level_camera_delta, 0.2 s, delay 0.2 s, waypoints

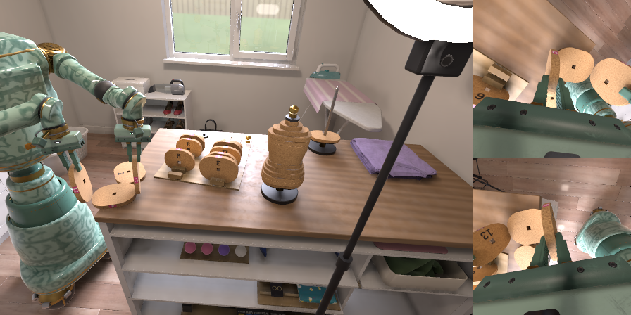R -529 497 678, 16 98 -10, -95 12 -28, 15. L -344 484 734, -9 99 -11, -95 -12 -30, 16. Base. Camera 1443, 2 53 85, 100 -5 0

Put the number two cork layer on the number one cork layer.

R487508497501500498485 L511508504499500502485 B500500500
